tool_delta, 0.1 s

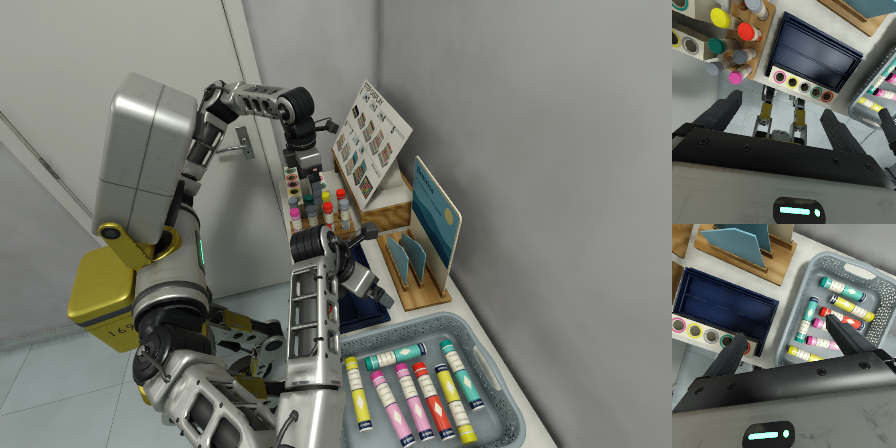R 20 536 348, 39 90 21, 71 -14 -69, 110. L -102 461 604, 0 100 0, 39 0 -92, 110. Base. Camera 791, -5 70 71, 100 8 0

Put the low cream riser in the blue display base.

R487499499499494503500
